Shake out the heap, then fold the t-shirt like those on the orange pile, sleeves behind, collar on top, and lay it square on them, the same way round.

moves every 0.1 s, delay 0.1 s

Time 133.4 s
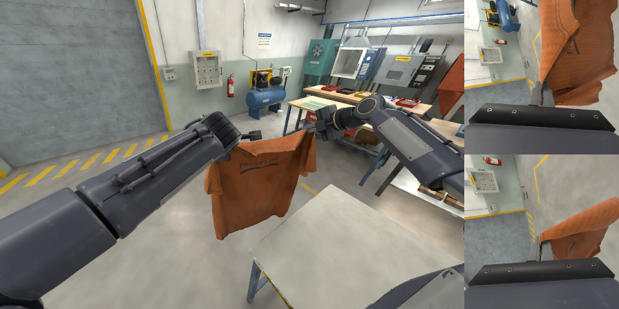C535 R573567390462559571528581448003e600551273 L494567363498559581502581441003e454531249 E500535

R516533510497496498500 L518533496497495500500e531504502
R515534509497496497500 L516534495496496500500e529505504
R514535509497497497500 L516536496496496499500
R514535509497497497500 L517536496496496498500
R513534508497497497500 L516535495496496499500
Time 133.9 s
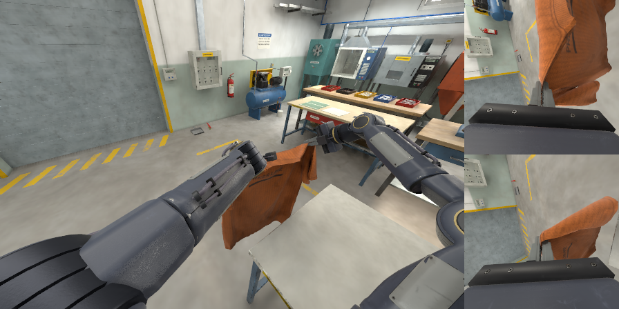C535 R583589397459565564535576446003e606561281 L505589362490564576509576436003e471534250 E500535

R513535507497497497500 L515536495495496499500
R513535507497497497500e508522516 L515535496495497498500
R514536507497498497500 L515536496496497498500
R514536507497498497500 L515537496496496499500
R513536506497497497500 L514537495496496499500
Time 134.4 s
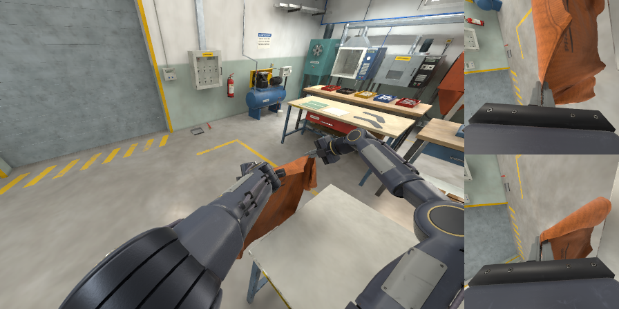C535 R591609402459571558542571443003e610572289 L514609360486571569515571431003e485539255 E500535

R511535506497497497500 L513536495496497499500
R511536505496498497500 L512536495496497499500
R511536504497498497500 L513536495496496498500
R511536504497497497500 L512537496496496498500
R511536503497497497500 L512537495496497499500
